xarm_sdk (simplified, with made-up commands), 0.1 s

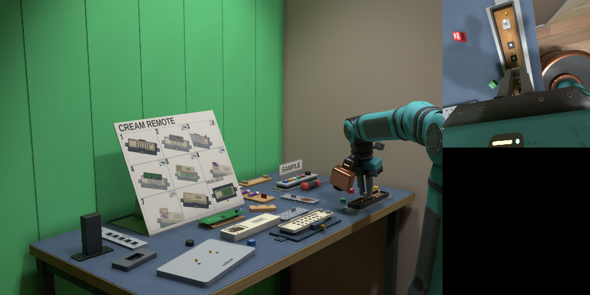R 355 -379 46, -3 -25 -97, -99 12 0, 16. Camera -244 1280 514, 57 -80 -18, -82 -58 -1
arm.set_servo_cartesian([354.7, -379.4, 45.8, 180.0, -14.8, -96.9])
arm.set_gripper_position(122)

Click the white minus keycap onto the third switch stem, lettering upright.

arm.set_servo_cartesian([354.5, -379.8, 36.7, 180.0, -14.8, -96.9])
arm.set_gripper_position(1)
